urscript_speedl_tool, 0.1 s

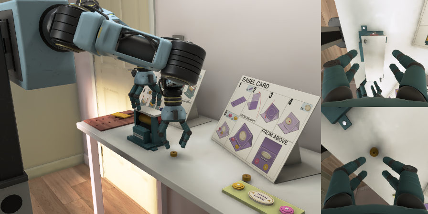R 35 421 1024, 1 99 -12, 99 0 11, 36, tips 18 -26 131, 19 26 131, -19 26 131, -19 -26 131. L -67 329 1213, 0 100 0, 82 0 58, 75, tips 19 46 131, 19 -45 131, -19 -45 131, -19 45 131. Base. Camera 479, -1 27 96, 100 3 0

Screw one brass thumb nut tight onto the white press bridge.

speedl(in_tool([0.011, 0.002, 0.062, 0.00, 0.00, 0.00]), a=5) # right
rq_move(172) # right
set_thumb([0.000, 0.000, 0.000]) # right
set_index([0.000, 0.000, 0.000]) # right
set_middle([0.000, 0.000, 0.000]) # right
set_ring([0.000, 0.000, 0.000]) # right
speedl(in_tool([0.184, 0.004, -0.001, 0.07, -0.06, 0.74]), a=5) # left
rq_move(8) # left
set_thumb([0.000, 0.016, -0.007]) # left
set_index([0.000, 0.000, 0.000]) # left
set_middle([0.000, 0.000, 0.000]) # left
set_ring([0.000, 0.000, 0.000]) # left
set_base([0.000, 0.000, 0.00])
